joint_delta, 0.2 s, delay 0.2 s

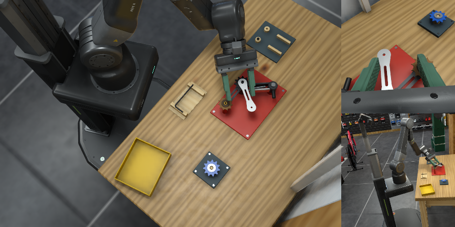R joints -25 36 120 -74 57 -29, 479 -23 110, 35 -72 -60, -90 -44 1, 58. Torso joints 459. Camera 494 -456 1109, -18 31 -94, 96 28 -9

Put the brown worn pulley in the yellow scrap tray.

R504497532536525545501
